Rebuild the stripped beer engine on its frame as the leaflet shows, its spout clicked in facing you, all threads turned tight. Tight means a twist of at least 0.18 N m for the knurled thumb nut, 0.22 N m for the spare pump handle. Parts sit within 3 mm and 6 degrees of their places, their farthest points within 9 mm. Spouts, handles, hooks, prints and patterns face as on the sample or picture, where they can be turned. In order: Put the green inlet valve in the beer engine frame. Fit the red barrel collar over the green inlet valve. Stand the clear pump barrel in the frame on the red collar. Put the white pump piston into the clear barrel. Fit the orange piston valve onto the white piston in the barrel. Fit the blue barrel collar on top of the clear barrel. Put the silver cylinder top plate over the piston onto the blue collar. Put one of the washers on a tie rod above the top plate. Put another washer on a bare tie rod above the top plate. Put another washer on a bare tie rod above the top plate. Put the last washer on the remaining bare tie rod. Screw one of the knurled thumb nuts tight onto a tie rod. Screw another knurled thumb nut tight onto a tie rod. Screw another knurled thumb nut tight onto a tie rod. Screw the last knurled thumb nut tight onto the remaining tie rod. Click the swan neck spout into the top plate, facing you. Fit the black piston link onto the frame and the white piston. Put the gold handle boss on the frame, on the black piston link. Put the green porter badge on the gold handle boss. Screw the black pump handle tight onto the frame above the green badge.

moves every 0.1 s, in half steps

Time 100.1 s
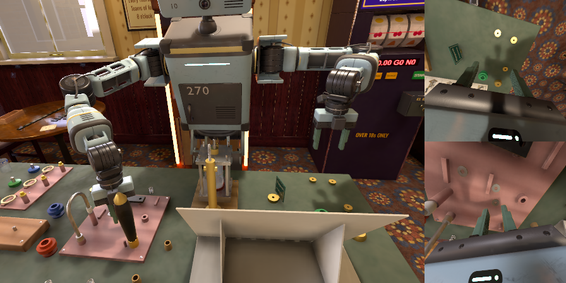C528 R424635379504600491592500539027e382552445 L594600416501600501599499490069e641540475

R497484508528500512500
R499490504514500507500
hold
hold
hold
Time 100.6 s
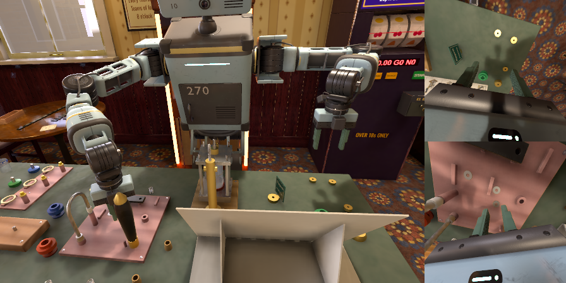C528 R423633380500600500592500539027e387550442 L594600416501600501599500490069e641540475

R500504500500520500500
R502504501500538500500
R502504501500544500500
R502504501500542500500
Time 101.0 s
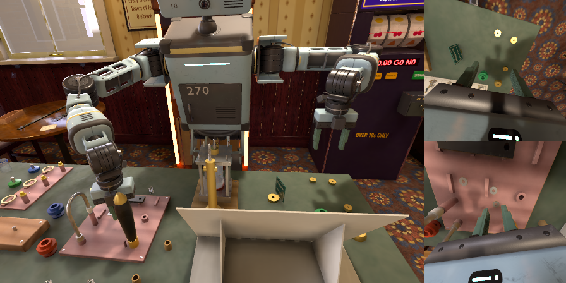C528 R424634380500600501599500517027e387551441 L594600416501600501599500490069e641540475

R500502500500526500500
hold
hold
R500500500500500500500
R500502500
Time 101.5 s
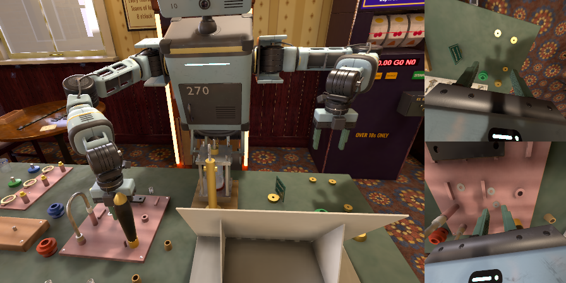C528 R424634380500600501600500505027e387551442 L594600416501600501599500490069e641540475

R501510498
R503522499
R503536499
R501542496
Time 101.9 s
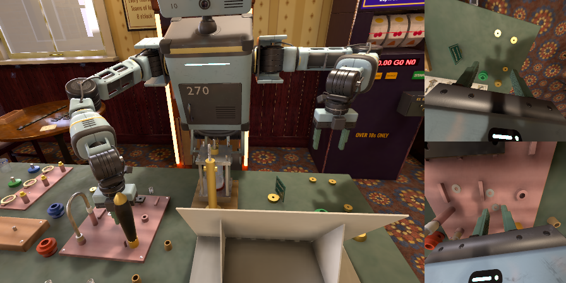C528 R424640380500600501600500506027e389554441 L594600416501600501599500490069e641540475

R501534498
R500522500
R500512500
hold
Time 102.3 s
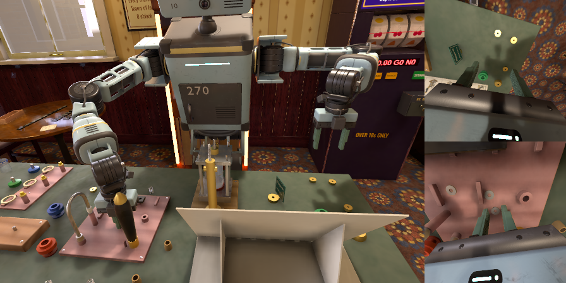C528 R424644380500600500600500506027e390557441 L594600416501600501599500490069e641540475

hold
R500506500501502498473
hold
hold
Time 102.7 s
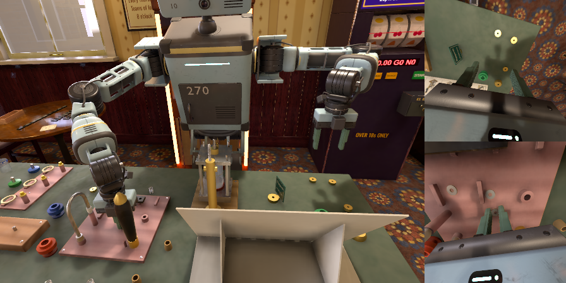C528 R424644379500600500600500504016e390557441 L594600416501600501599499490069e641540475

R506506502
hold
hold
hold
R503494503
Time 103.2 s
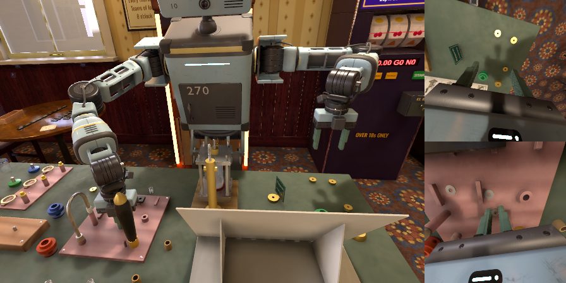C528 R424644379500600500600500505016e390557441 L594600416501600501599500490069e641540475

R505480504
R512456508
R525440519500502500500e487458502
R545434535499504502500
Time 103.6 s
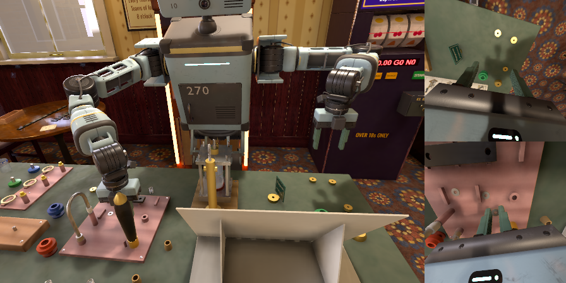C528 R428634383500600500600500504016e388551441 L594600416501600501599500490069e641540475

R566434548500504500500
R575438558502506501500
R579438561502506501500
R582438562500506500500
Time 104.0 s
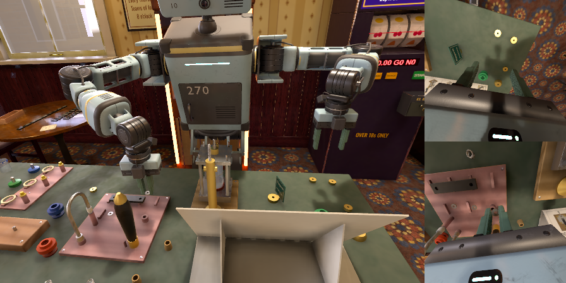C528 R445620396499600500600501500016e387543441 L594600416501600501599500490069e641540475

R582438562501506498500
R582438562503506499500
R580438561502506501500e534462480
R580436561500506500500e541458478
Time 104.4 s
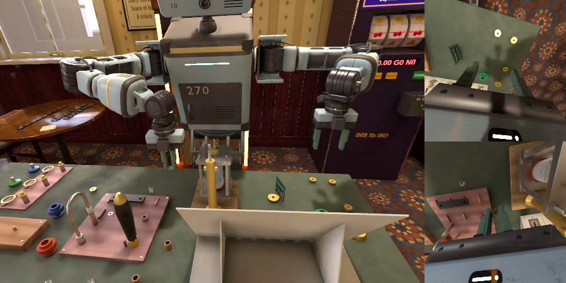C528 R463606409499600500600501495016e392536437 L594600416501600501599499490069e641540475

R580438561500506500500e548460478
R580442561503506499500
R577446558503506499500
R569464553500506500500
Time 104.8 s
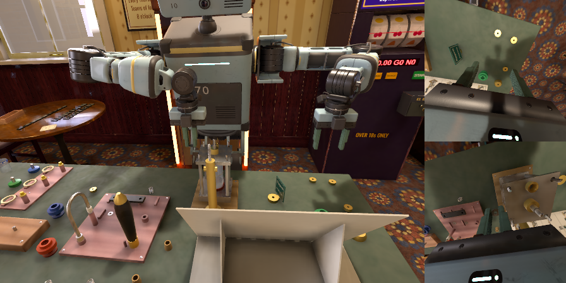C528 R480594422499600501600501490016e403528433 L594600416501600501599499490069e641540475

R557482543500504500500
R540496531
R525500519501502498500
R511502510
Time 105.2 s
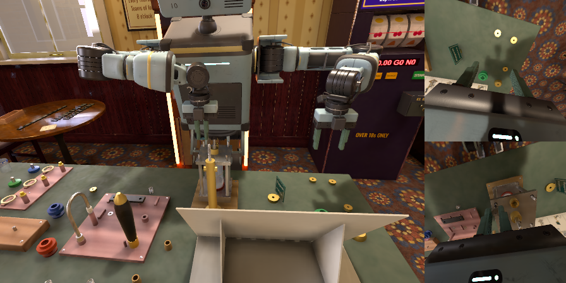C528 R487593428499600501599501488016e412526430 L594600416501600501599500490069e641540475

hold
hold
hold
R501506498
R501512498
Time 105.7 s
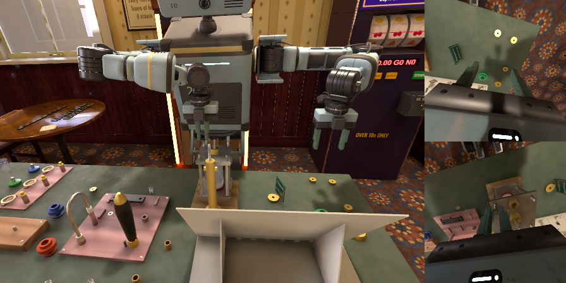C528 R488594428499600501599501488016e412527430 L594600416501600501599500490069e641540475

R500516500502502501500
R500518500
R500516500
R500518500
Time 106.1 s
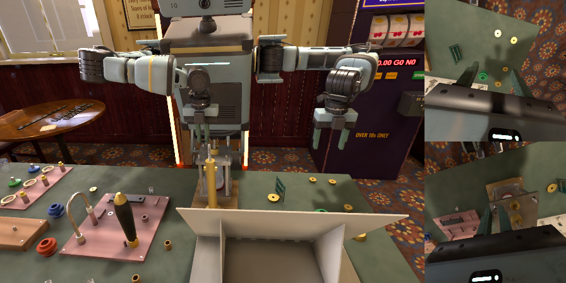C528 R488596428499600501599501487016e412528430 L594600416501600501599499490069e641540475

hold
hold
hold
hold
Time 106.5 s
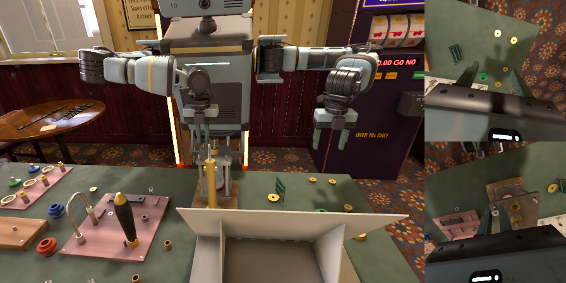C528 R488596428499600501599501487016e412529430 L594600416501600501599499490069e641540475

R500508500
R500502500
R500496500
R500492500
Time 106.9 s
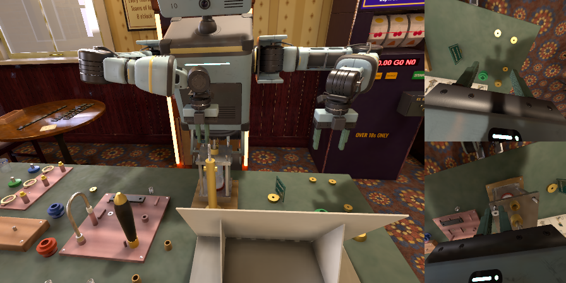C528 R488596428499600501599501487016e412528430 L594600416501600501599500490069e641540475

R499492502
hold
hold
hold
R500504500
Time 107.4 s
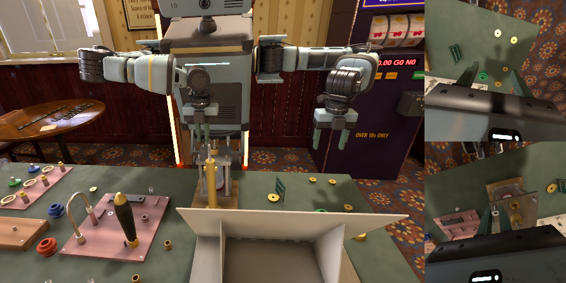C528 R488595429499600501599501487016e412528430 L594600416501600501599500490069e641540475

R501510503499498502500
R501512503e507498498
R500512500
hold
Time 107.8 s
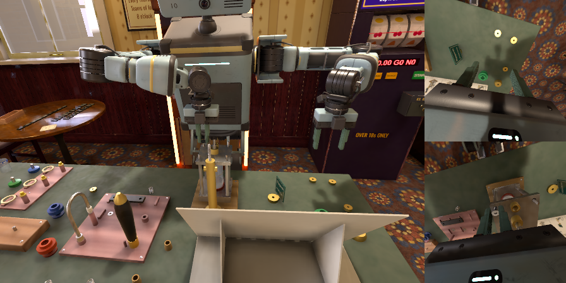C528 R488596429498600501599502488016e413528430 L594600416501600501599500490069e641540475

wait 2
R500504500
R500500500
R500496500
R500490500
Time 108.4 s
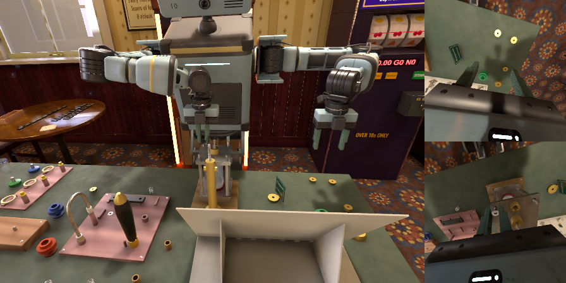C528 R488596429498600501599502488016e413527430 L594600416501600501599500490069e641540475

hold
hold
hold
R499500491
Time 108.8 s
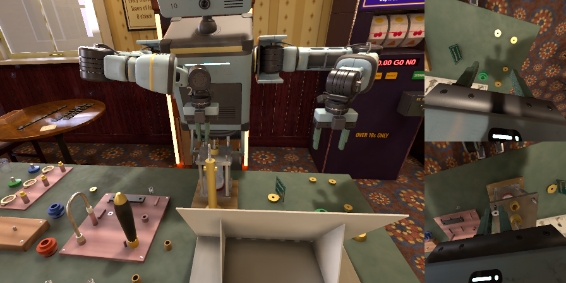C528 R488595429498600501599502488016e413527430 L594600416501600501599500490069e641540475

R500498481
R499500472498502499500
R499506466
R500514470
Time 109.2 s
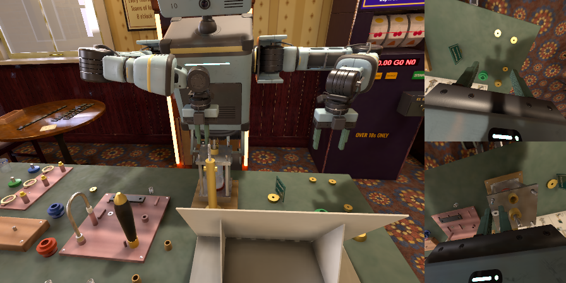C528 R488595423499600500599502487016e413528430 L594600416501600501599500490069e641540475

R500522481
R501522492
R501518498
R500514500
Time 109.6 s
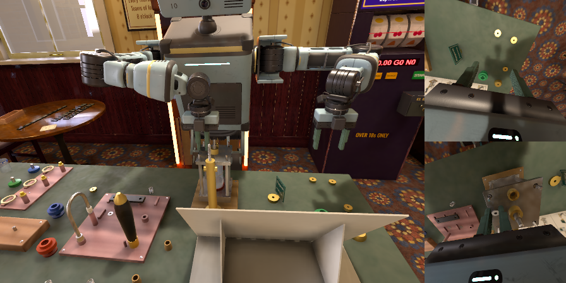C528 R488599421499600500599502487016e413530429 L594600416501600501599500490069e641540475

R500512500
hold
R500508500
hold
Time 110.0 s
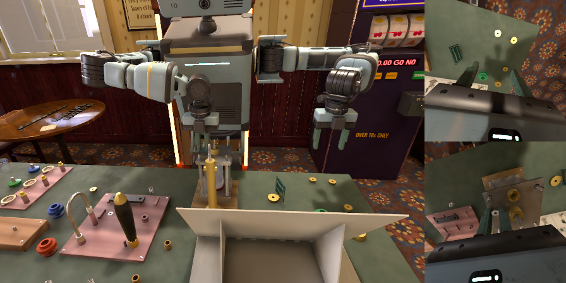C528 R488600421499600500599501487016e413531429 L594600416501600501599499490069e641540475

hold
R500504500
R500500500502500501510
R500500500502500501507
